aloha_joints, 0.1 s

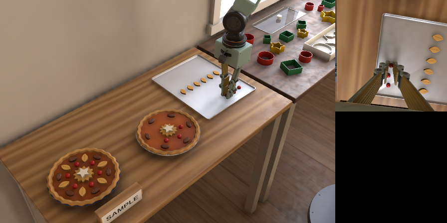R joints 67 45 112 0 22 -67, 310 -655 29, 0 0 -100, 0 -100 0, 15. Torso joints 155. Camera 1292 67 998, -49 -55 -67, -74 67 -1
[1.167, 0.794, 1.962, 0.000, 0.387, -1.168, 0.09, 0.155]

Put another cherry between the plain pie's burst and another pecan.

[1.166, 0.775, 1.963, 0.000, 0.406, -1.168, 0.08, 0.155]
